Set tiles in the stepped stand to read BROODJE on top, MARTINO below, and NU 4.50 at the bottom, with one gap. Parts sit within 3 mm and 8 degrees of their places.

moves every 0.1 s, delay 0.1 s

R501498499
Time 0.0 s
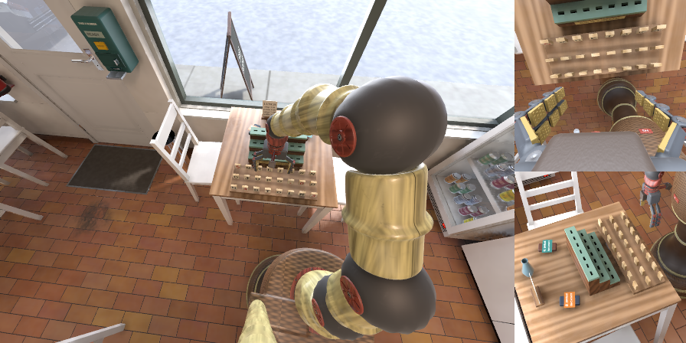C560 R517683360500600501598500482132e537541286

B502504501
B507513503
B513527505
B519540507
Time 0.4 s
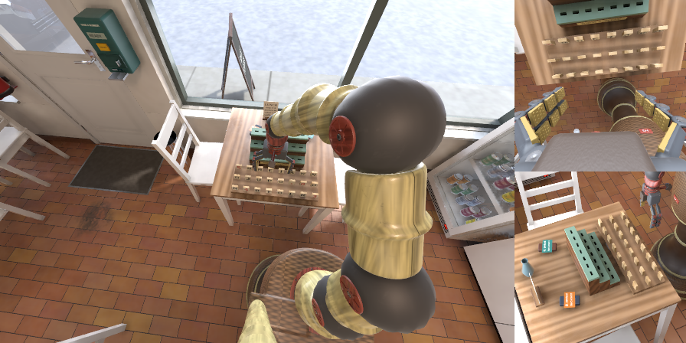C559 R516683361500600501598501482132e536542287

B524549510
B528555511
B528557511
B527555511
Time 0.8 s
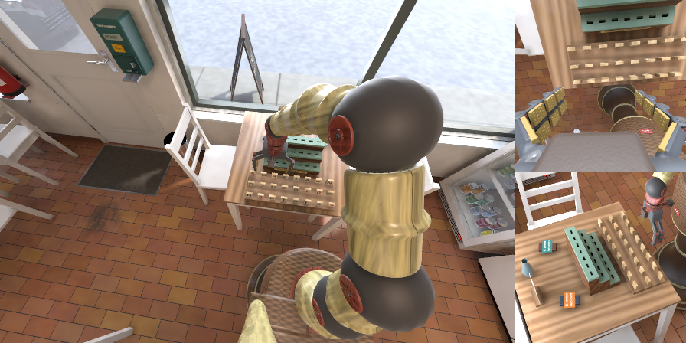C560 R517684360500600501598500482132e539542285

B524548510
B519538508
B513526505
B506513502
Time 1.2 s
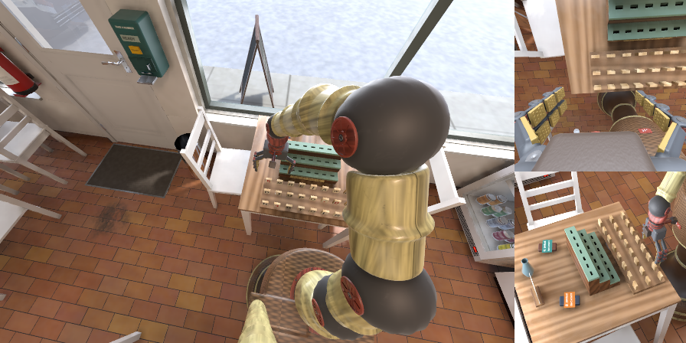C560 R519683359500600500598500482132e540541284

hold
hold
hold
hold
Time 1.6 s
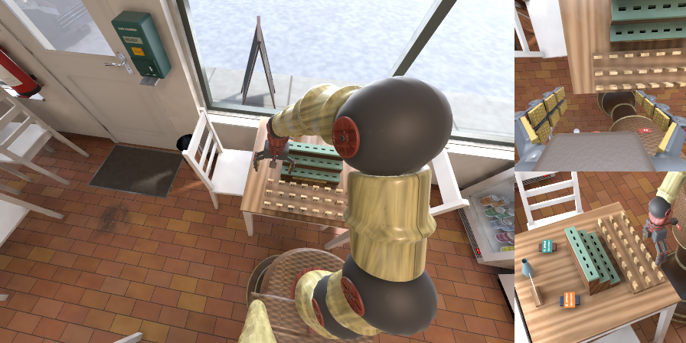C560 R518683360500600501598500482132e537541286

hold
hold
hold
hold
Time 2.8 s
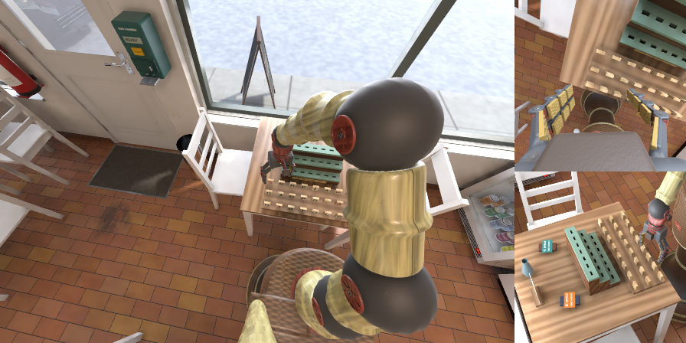C560 R524692355500600500597500525102e538543288

R519525484501480500460
R519525484500480500460
R518525484500480500460
R518525484500480500460
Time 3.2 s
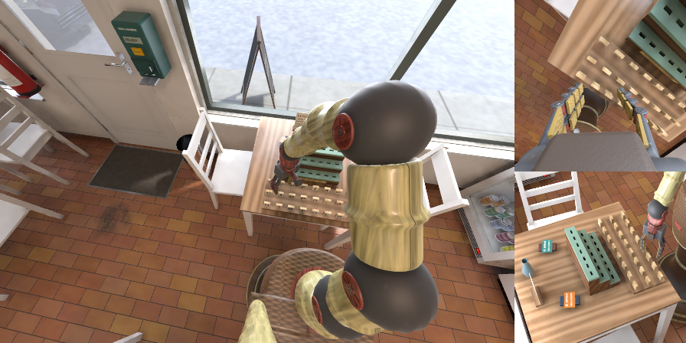C560 R531703349500600500586500551066e540546292

R518526483500480500465
R518526484500480500500
R517526486501480500500
R516526486501480500500
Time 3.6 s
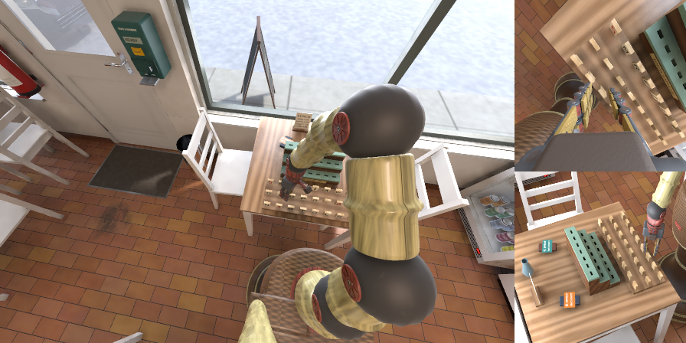C560 R538714343500600500568500573029e543551297

R515526486500480500500
R514525487500480500500
R511521491500480500500
R507517493500480500500
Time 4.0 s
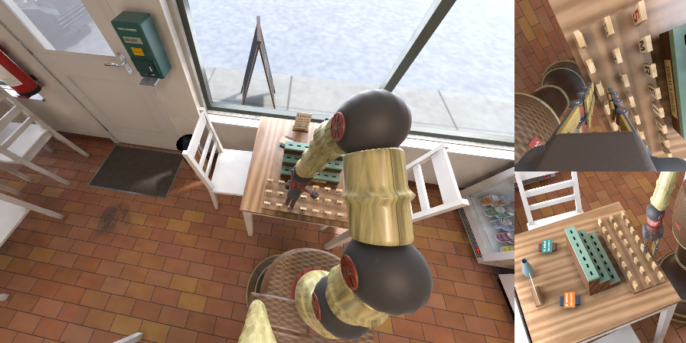C560 R543726338499600500545500590026e546557303

R504512496501480500500
R503509496501481500500
R502504499500488500500
hold
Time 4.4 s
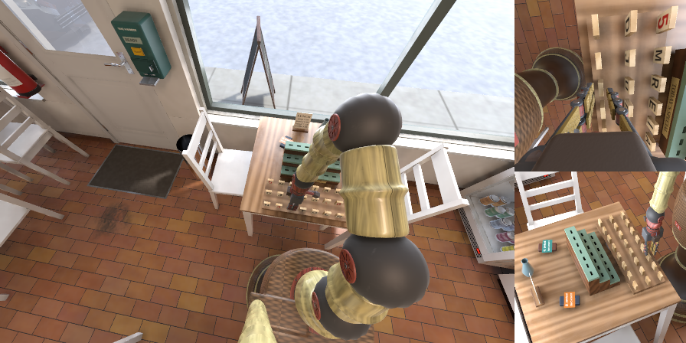C560 R545731337500600500519500598026e547562307

hold
hold
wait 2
R501498498
R501497498
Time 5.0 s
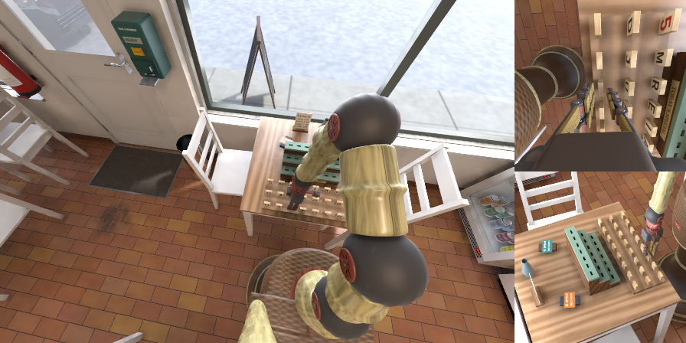C560 R545731337500600500518501598026e547562307

R501497498
hold
hold
hold
R501508500
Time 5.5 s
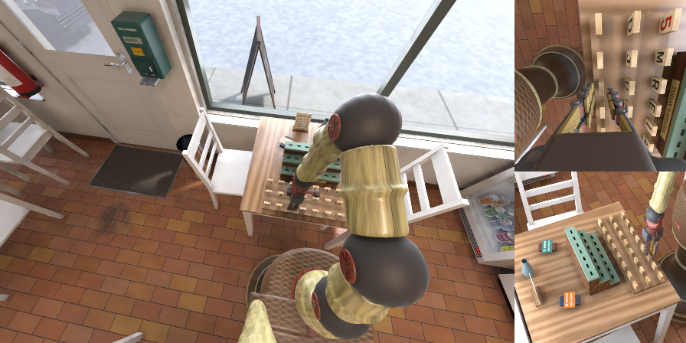C560 R545731337500600500518501598026e547562307

R501517501501500500474
R501517500
R500509500
R500502499
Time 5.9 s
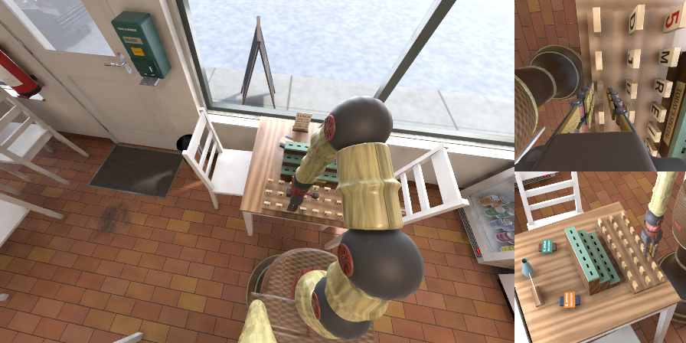C560 R545736337500600500518500598026e547566310

hold
hold
hold
hold
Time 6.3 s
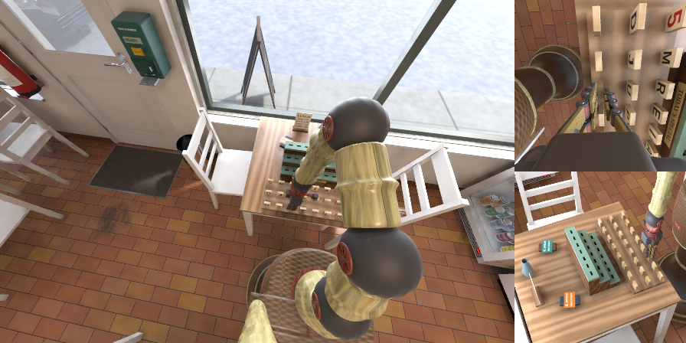C560 R545737337500600500518500598012e546567311

hold
R501493499
R501486499
R501477499
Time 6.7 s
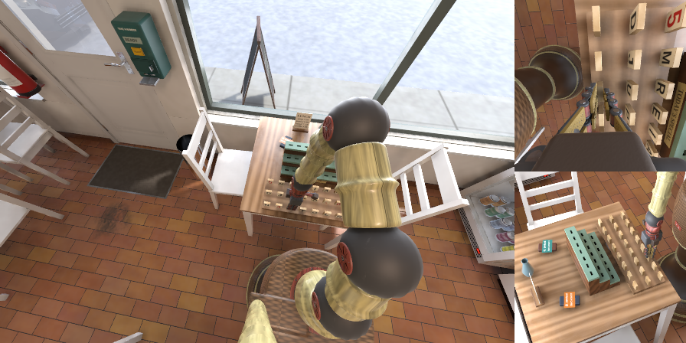C560 R545737337500600500518500598011e546567310

R501472501
R501470512
R502470526
R502472539
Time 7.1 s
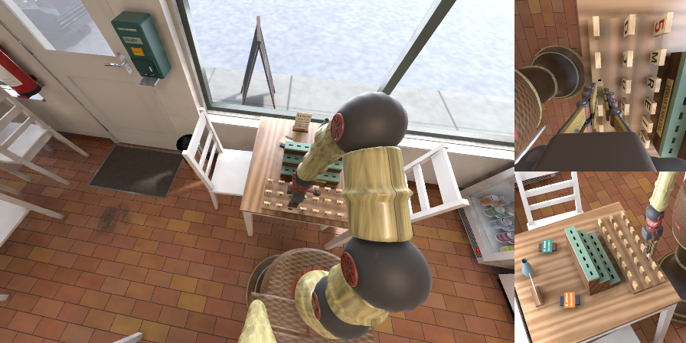C560 R545727339500600501518499598011e547559304

R503473545
R503475548
R503476548
R503477548
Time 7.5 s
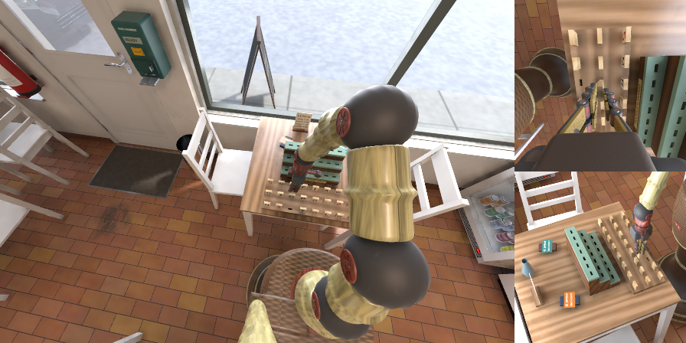C560 R546716356500600500518500598011e548556304

R503477549
R503478550
R503479550
R503479550
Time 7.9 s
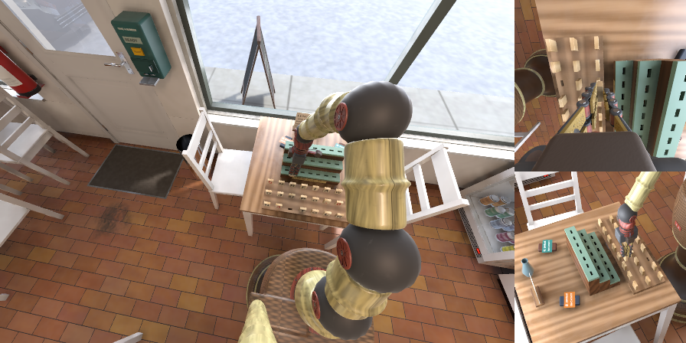C560 R547707377500600500518500598011e548558309

R503479550
R503480549
R503482549
R503483550
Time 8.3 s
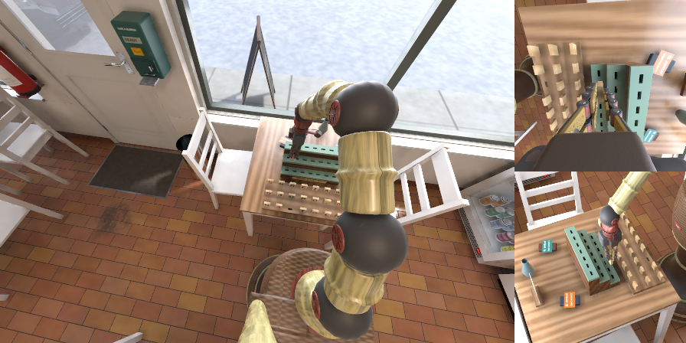C560 R548699397500600499518501598011e549563316

R503485548
R503491540
R502498530
R502505515
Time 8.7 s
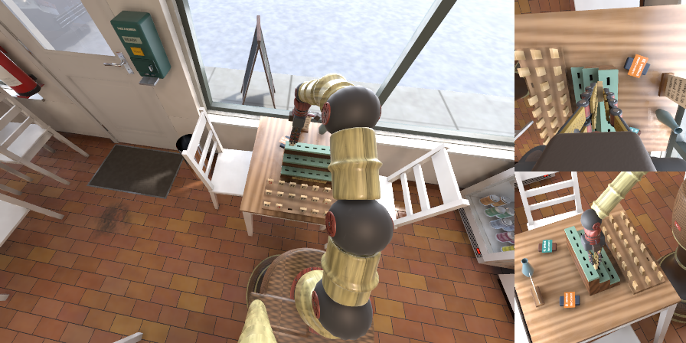C560 R549694416500600499518501598011e549572325

R501508504
R501506498
hold
hold
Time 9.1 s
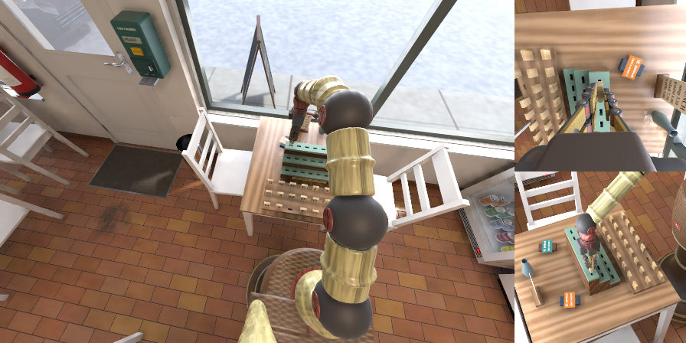C560 R549697420500600500518500598011e550576328

R501499499
hold
hold
R500498498
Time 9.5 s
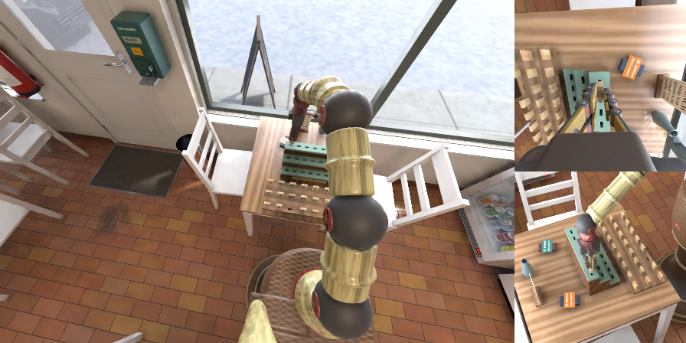C560 R549697421500600500518500598011e550577328

R499499498
R499501498
R499503498
R500504498
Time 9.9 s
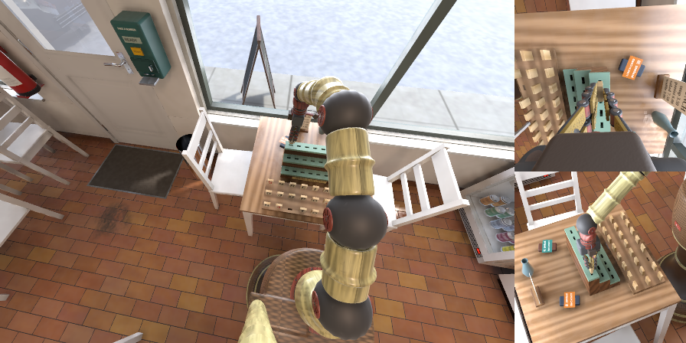C560 R549698420500600500518500598011e549577328

R501504498
R501504498
R501504498
R501504499
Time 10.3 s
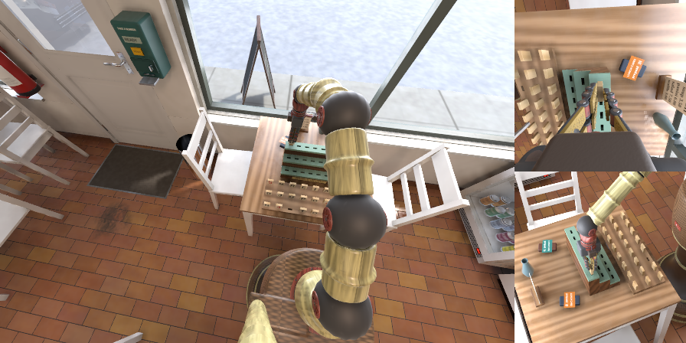C560 R549700420500600500518500598011e549578328

R501504499
R501504499
R500504499
R500503499
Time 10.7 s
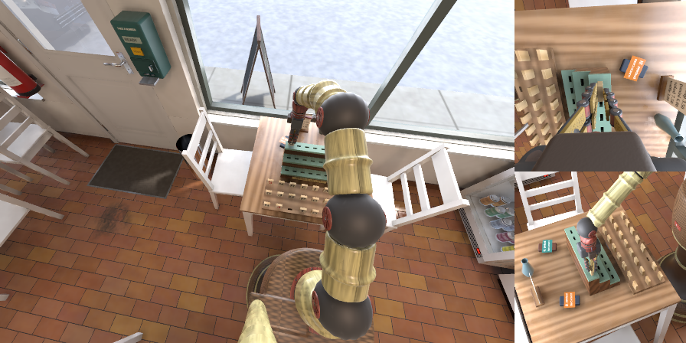C560 R549703420500600500518500598011e549579329

hold
hold
R501499498500500500510
R501499498500500500508
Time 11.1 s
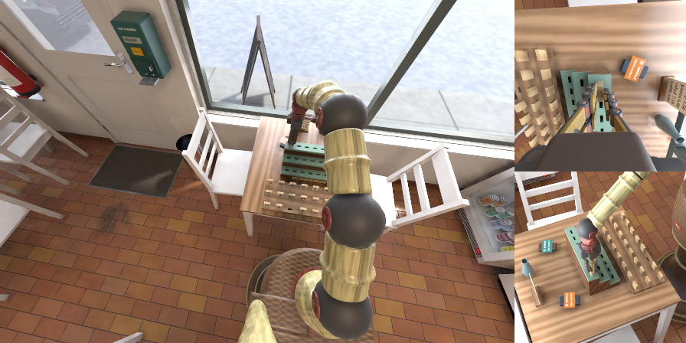C560 R549704421500600500518500598011e549580330

hold
hold
R501498499
hold
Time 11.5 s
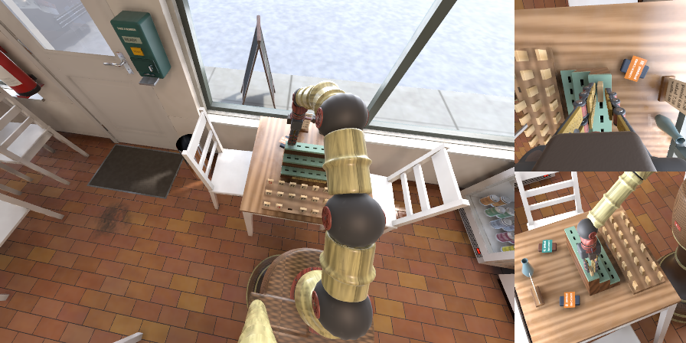C560 R549704420500600500518500598019e549580330

R501495499
R501491499
R501484499
R500478498
R501471497
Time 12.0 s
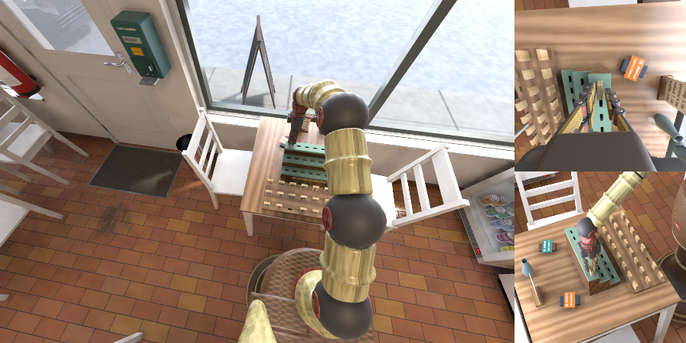C560 R549701420500600500518500598019e549578329

R503465494
R510462486500500500507
R518464473
R525473461
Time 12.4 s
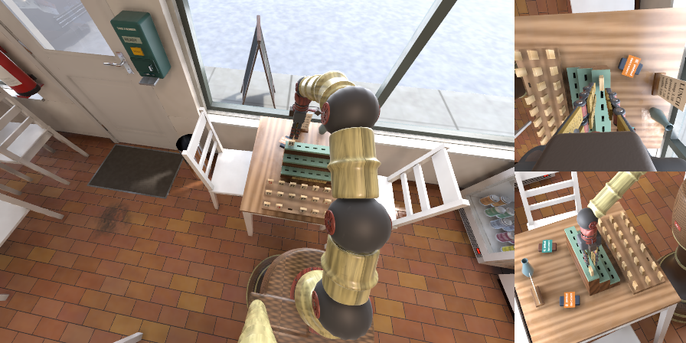C560 R550689418500600501518499598019e550570323

R529484454
R530496452
R530504452
R529509453
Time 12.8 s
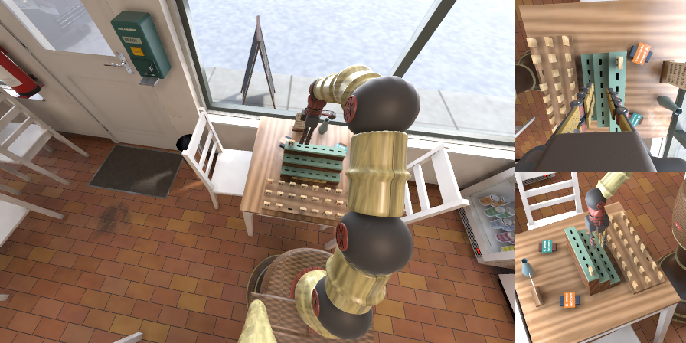C560 R561682402500600501518499598026e555557311

R529512453
R529515453
R529517453
R528518454
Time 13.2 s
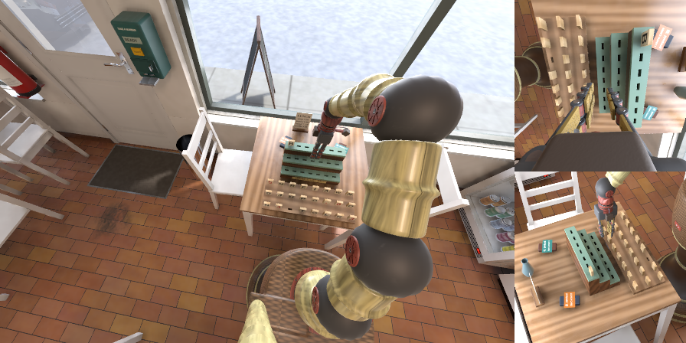C560 R572687383500600501518499598026e560552302

R528520455
R527522456
R527523457
R527524457
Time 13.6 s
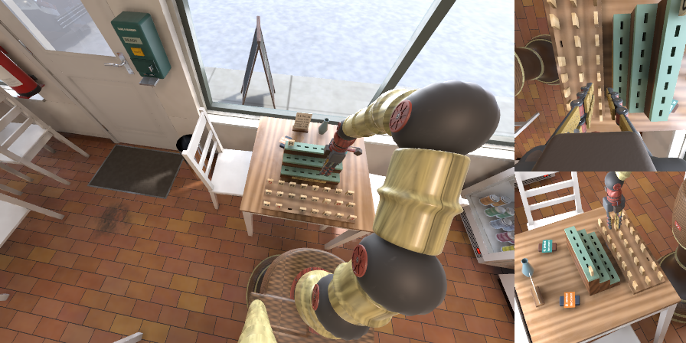C560 R583696365500600501518499598026e565550296

R526525457
R525526458
R525528459
R524530460
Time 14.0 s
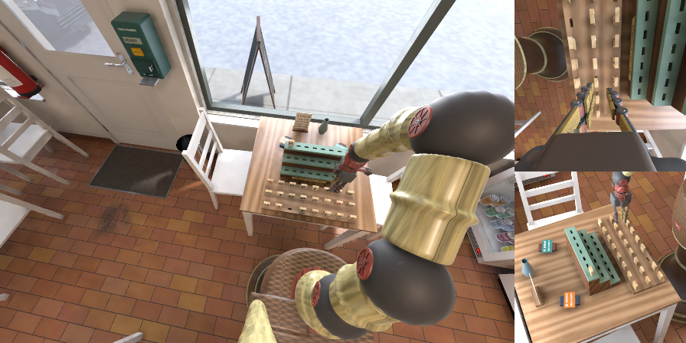C560 R594707348500600501518500598026e572551293

R523532461
R521533464
R519533468500500500500
R514530476
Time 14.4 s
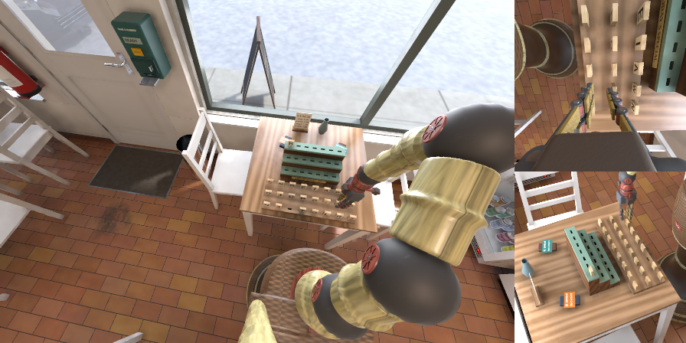C560 R603721333500600500518500598026e581557294

R508524486
R503514494
R500505498
hold
